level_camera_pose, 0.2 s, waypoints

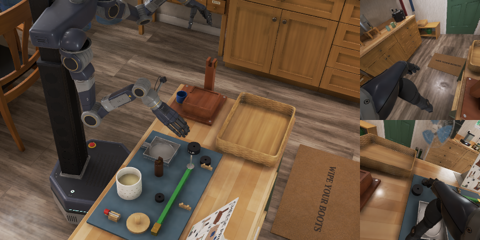R 12 1334 1424, 17 96 22, 80 0 -60, 96, tips 15 -32 111, 21 125 111, 4 126 113, -13 125 109, -29 121 88. L 136 1158 1984, 13 95 -30, -90 -1 -43, 96, tips 15 12 123, 21 -106 124, 4 -106 125, -13 -107 122, -28 -104 102. Base. Camera 1450, 2 68 74, 100 -3 0
R503833606517596522580500440096t500500500i500500500m500500500r500500500l500500500 L534790746513595470410499457096t500500500i500500500m500500500r500500500l500500500 B500500500

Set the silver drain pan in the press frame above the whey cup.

R496838597510598518587500451096
